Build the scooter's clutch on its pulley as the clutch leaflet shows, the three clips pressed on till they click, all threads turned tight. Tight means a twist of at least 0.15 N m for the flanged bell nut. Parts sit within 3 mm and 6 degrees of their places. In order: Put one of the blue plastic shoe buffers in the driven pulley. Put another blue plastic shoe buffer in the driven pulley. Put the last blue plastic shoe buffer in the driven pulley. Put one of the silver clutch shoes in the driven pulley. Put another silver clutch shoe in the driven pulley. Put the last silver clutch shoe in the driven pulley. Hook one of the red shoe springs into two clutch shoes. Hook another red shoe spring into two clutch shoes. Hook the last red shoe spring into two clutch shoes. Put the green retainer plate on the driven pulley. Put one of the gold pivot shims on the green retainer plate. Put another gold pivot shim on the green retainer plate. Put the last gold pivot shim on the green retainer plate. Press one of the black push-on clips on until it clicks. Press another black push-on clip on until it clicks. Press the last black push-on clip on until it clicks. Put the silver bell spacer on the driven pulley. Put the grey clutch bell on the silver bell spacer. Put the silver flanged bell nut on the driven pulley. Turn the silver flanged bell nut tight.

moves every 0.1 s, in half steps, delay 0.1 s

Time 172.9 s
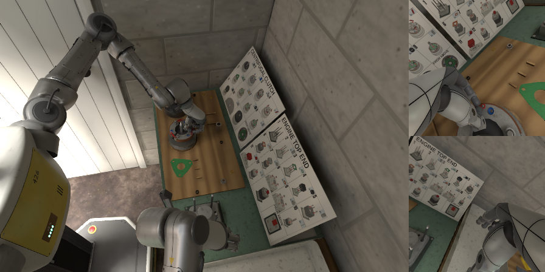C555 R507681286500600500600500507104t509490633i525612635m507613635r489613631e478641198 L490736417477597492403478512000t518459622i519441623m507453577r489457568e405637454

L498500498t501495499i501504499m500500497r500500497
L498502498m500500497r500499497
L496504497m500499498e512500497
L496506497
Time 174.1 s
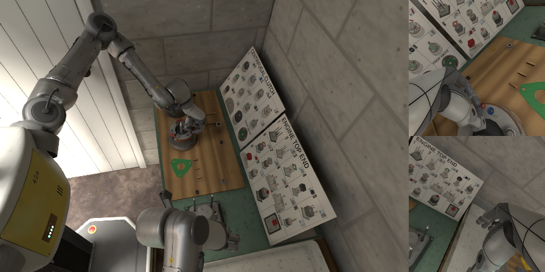C555 R507681286500600500600500507104t509490633i525612635m507613635r489613631e478641198 L490736417477597492403478512000t518459622i520442624m507452569r489454561e406636454

hold
L498498498
hold
hold
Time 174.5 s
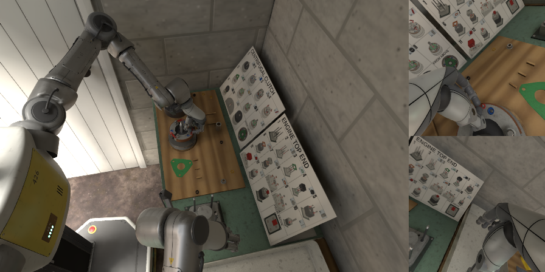C555 R507681286500600500600500507104t509490633i525612635m507613635r489613631e478641198 L490736417477597492403478512000t518458623i520441624m507451568r489453560e406636454

hold
L498498498
hold
hold
hold
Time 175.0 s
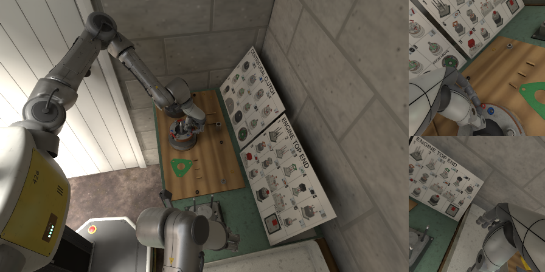C555 R507681286500600500600500507104t509490633i525612635m507613635r489613631e478641198 L490736417477597492403478512000t518458623i520441624m507451568r489453560e406636454

Lt500495498i500504498
L498502500t500498499i500501499
Lt500501500i500499500
L496504501
Lt500501500i500499500
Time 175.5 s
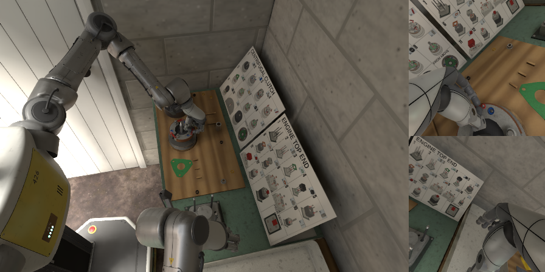C555 R507681286500600500600500507104t509490633i525612635m507613635r489613631e478641198 L490736417477597492403478512000t518459623i520440624m507451568r489453560e406636454

L498502500t500501500i500498500
Lt500504500i500496500
Lt499506499i499494500m500501504r500502503
Li498493500m500502507r500501505
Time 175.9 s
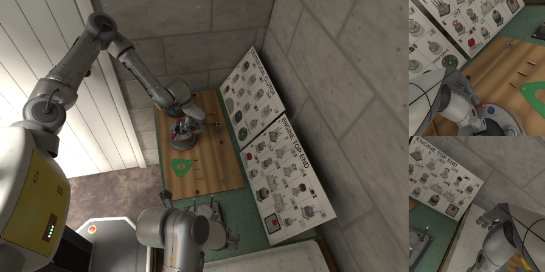C555 R507681286500600500600500507104t509490633i525612635m507613635r489613631e478641198 L490736417477597492403478512001t518462623i520438623m507451568r489453561e406637454

Lt500502500i498494501m500502508r500501506
Li499499501m499500507r500501506
Li500502500m499500505r500501505
Lr500502504
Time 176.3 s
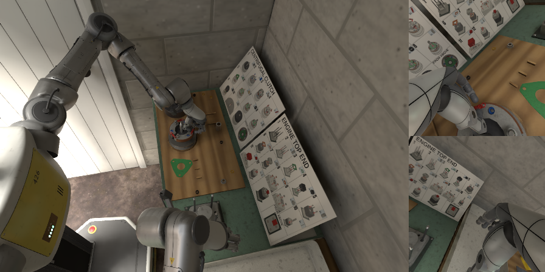C555 R507681286500600500600500507104t509490633i525612635m507613635r489613631e478641198 L490736417477597492403478512005t517464622i518432624m507453577r489455568e406637454

Lm500500502
L500496498
hold
Lt500502500
L498498498
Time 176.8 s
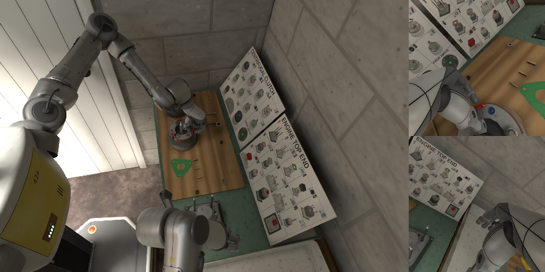C555 R507681286500600500600500507104t509490633i525612635m507613635r489613631e478641198 L490736417477597492403478512004t517464622i518434624m507454580r489457571e406637454

hold
L498494498
L498474498
L498452496
L498438496
L498436496t500499500
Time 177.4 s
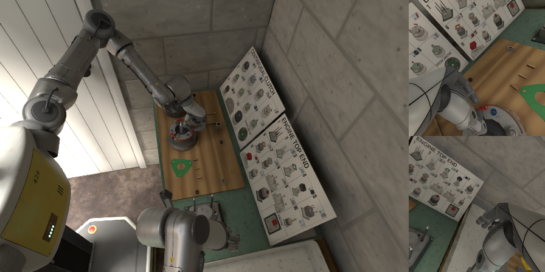C555 R507681286500600500600500507104t509490633i525612635m507613635r489613631e478641198 L490729417477597492403478512005t517465622i518434624m507454580r489457571e404633454

L498444498
L498458498
L500476498
hold
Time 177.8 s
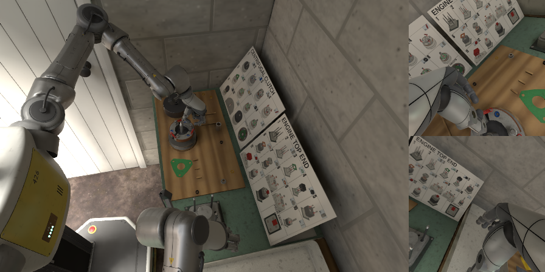C555 R507681286500600500600500507104t509490633i525612635m507613635r489613631e478641198 L490720417477597492403478512004t517464622i518434624m507454580r489457571e401629454

hold
hold
L486494482500504498500t500503500i500498500
L473496461498510496500t499506500i499495500
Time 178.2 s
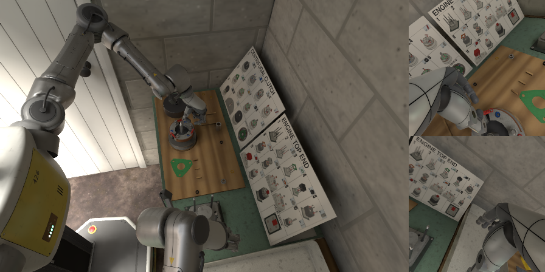C555 R507681286500600500600500507104t509490633i525612635m507613635r489613631e478641198 L489720416477597492403478513005t517464622i518433624m507453580r489457571e401629454

L458522441493522491500t499509500i499492500
L448554426490534485500t498511500i498490500
L443572418486542484500i499492500
L443574418484544484500
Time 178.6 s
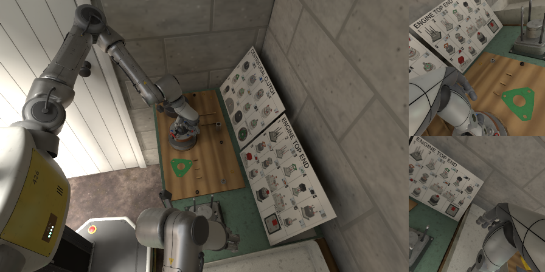C555 R507681286500600500600500507104t509490633i525612635m507613635r489613631e478641198 L480729403484598491407488534022t515476622i517423624m507453580r489457571e398632455

L446574424482540486500
L451572432484534488500t500501500
L463562450489520493500
L478548469496508497500
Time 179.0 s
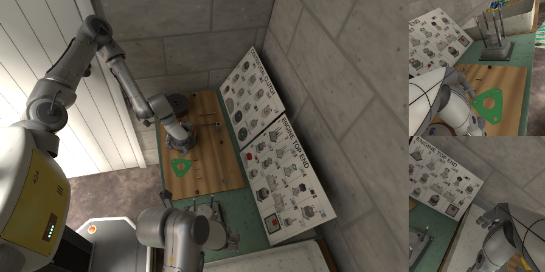C555 R507681286500600500600500507104t509490633i525612635m507613635r489613631e478641198 L472743389489598484417499555024t515478622i517421624m507453580r489457571e400643456

L490526487
L495508495
hold
L498498496
L498502496
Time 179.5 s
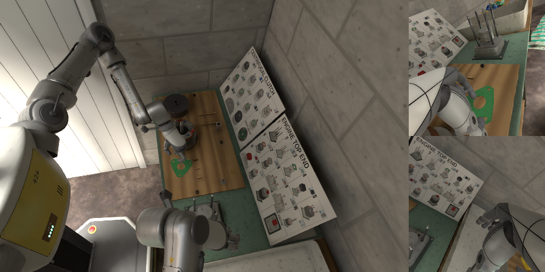C555 R507681286500600500600500507104t509490633i525612635m507613635r489613631e478641198 L471746388489598484417500556024t515478622i517421624m507453580r489457571e400647456

L498516498500502500500
L498532498
L498538498
L498534498
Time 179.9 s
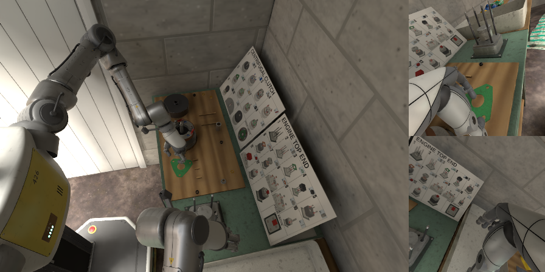C555 R507681286500600500600500507104t509490633i525612635m507613635r489613631e478641198 L471751388489598484418500557024t515478622i517421624m507453580r489457571e401651455

L498526498
L498520498
hold
L498502498
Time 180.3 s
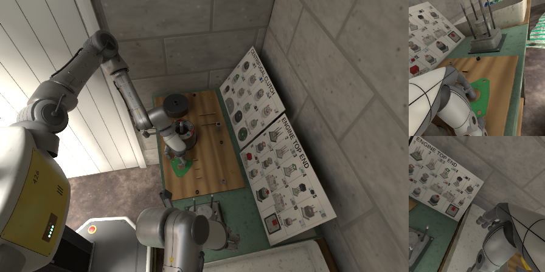C555 R507681286500600500600500507104t509490633i525612635m507613635r489613631e478641198 L471756388489598484418500557024t515478622i517422623m507453580r489457571e401655455

L498502498500500500500i500499500
hold
Lt500498500i500501500
Lt501495500i501504500
hold
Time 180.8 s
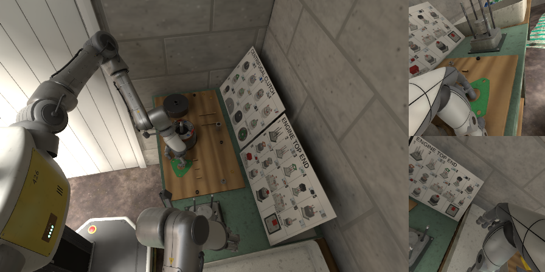C555 R507681286500600500600500507104t509490633i525612635m507613635r489613631e478641198 L471756388489598484418500557023t515477622i517422623m507453580r489457571e401655455

Li501504501
Lt501496501i500504501
Li500504501
Lt501496500i500505500
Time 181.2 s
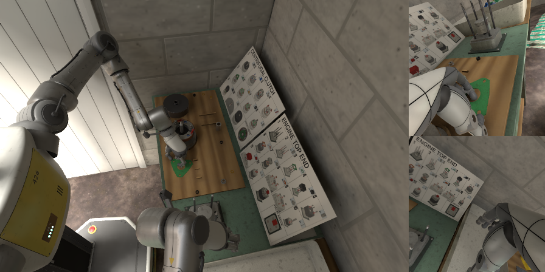C555 R507681286500600500600500507104t509490633i525612635m507613635r489613631e478641198 L471756387489598484418500557016t516472622i518427624m507453580r489457571e401655455

Lt500499500i500501500
Lt500496499i500504499m500500499
Lt500492498i501508497m500500497r500500497
Lt501490497i502510496m500500496
L496494499t501490497r500500497
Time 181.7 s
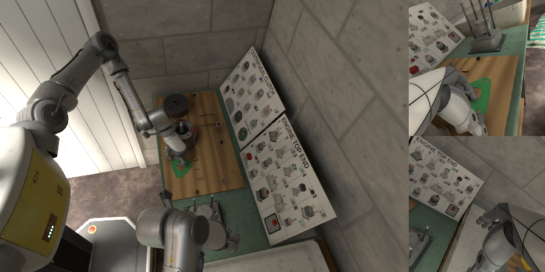C555 R507681286500600500600500507104t509490633i525612635m507613635r489613631e478641198 L471756387489598484418500557015t516471622i518427623m507453577r489457569e401655455

L496484499t501490498i502510497m500500497r500500497
L498456498t501491498i501509497m500500497r500500497
L500428498t500495499i500506498m500500497r500499497
L498402500500494500500t500495499i500505498m500500497r500499497
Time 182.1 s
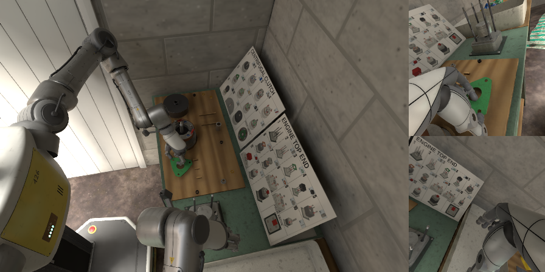C555 R507681286500600500600500507104t509490633i525612635m507613635r489613631e478641198 L471749388489598484418500557015t516471622i518427624m507453573r489457565e400649456

L501388504500488500500t500495499m500500497
L509386523500482500500t500494499i501506498m500500497r500499498
L520400544500478500500t500493498i501507497m500499497r500499498
L533428570500472500500t500492498i501508497r500499498
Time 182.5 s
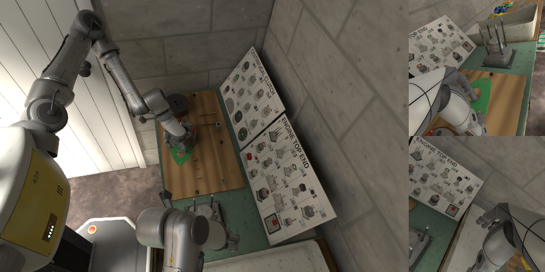C555 R507681286500600500600500507104t509490633i525612635m507613635r489613631e478641198 L473727393491598483412500547015t516471623i518427624m507453570r489455562e393632455

L544454589500470500500t501491497i502509496m500499498r500499498
L549476603500468500500t501490497i502510496m500499499r500499499
L550486605500468500500t501490497r500499499
L550490607500468500500t500490497
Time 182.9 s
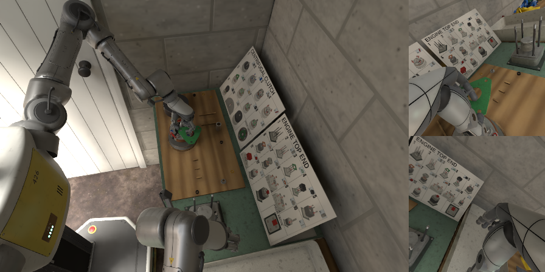C555 R507681286500600500600500507104t509490633i525612635m507613635r489613631e478641198 L483721412495598480403500526015t516471622i518427624m507451568r489454560e389626454

L550488607502466500500t500490497e514498498
L550488607502466500500t500490497
L552494606502468500500t500490497
L549514601502470500500t500490497
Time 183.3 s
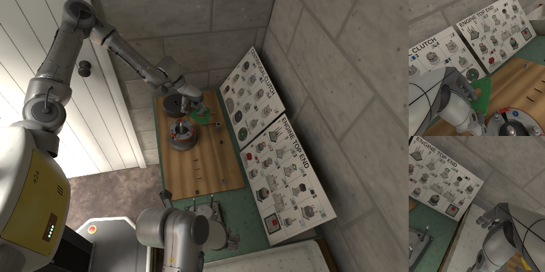C555 R507681286500600500600500507104t509490633i525612635m507613635r489613631e478641198 L493719434499598479400500503015t516471622i518427624m507451568r489454560e392626454

L544538593502470500500
L531572569504472499500
L517596542504476499500
L504608516502484498500
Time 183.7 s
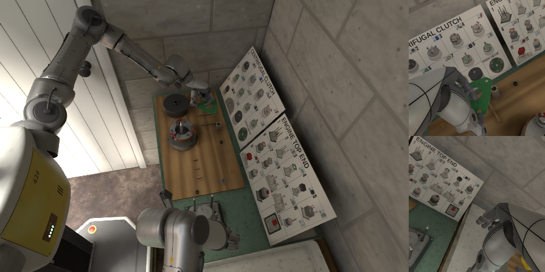C555 R507681286500600500600500507104t509490633i525612635m507613635r489613631e478641198 L501732449502598480401499484015t516471622i518428624m507451568r489454560e399635455

L498602502502490498500
L496584497
L498558496
L498530496
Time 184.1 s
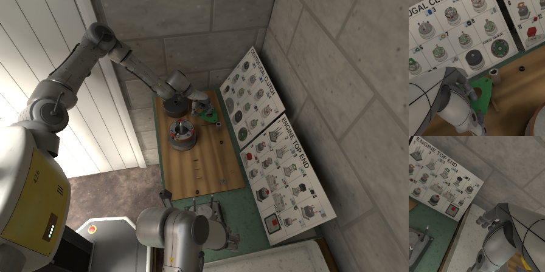C555 R507681286500600500600500507104t509490633i525612635m507613635r489613631e478641197 L501749450504598480402500480015t516471622i518428624m507451568r489454560e401650455

Lt501493498i501507497
Lt500496499i500505499
Lt500496499m500500501r500500501
L498498498500498500500t500496499r500501502
